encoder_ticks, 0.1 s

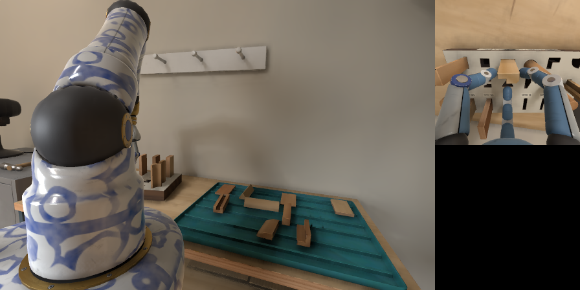R joints -27 43 15 82 -8 62 -31, 467 323 114, -10 -2 -99, 26 96 -4, 39, tips 0 -30 147, 26 16 147, -19 11 144. Torso joints 587. Base. Camera -145 -261 314, 93 35 -15, 35 -93 3
1738,2537,2223,2976,1952,2753,1694,39,0,-30,147,26,16,147,-19,11,144,587,0,0,2048

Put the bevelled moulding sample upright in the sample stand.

1739,2537,2223,2976,1952,2753,1693,42,0,-29,147,26,16,146,-23,13,146,587,0,0,2048
